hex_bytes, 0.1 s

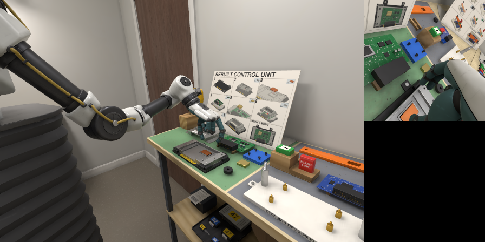R 83 284 615, -1 99 -12, 84 -6 -54, 52, tips 15 13 125, 24 80 126, 6 80 126, -10 40 66, -22 39 60. Base. Camera 356, -3 32 95, 100 9 0

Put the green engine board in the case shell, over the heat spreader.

8268227FC7CB7CE7267F28008008008008008008007F0805800800800800800800800800800
